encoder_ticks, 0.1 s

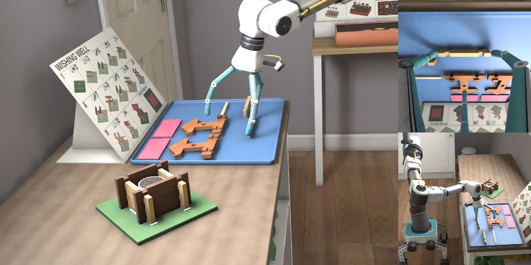R joints 72 83 -85 122 68 -67 -15, 517 -436 836, 25 -1 -97, 50 85 13, 149, tips 0 -81 199, 70 40 199, -70 40 200. Torso joints 330. Base. Camera 315 948 1383, 20 -90 -38, -98 -18 -10
2862,2987,1081,3432,2822,1285,1874,149,0,-81,199,70,40,199,-70,40,200,330,0,0,2048

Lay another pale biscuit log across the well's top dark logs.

2862,2987,1081,3432,2822,1285,1875,135,0,-72,199,62,36,199,-63,36,200,330,0,0,2048
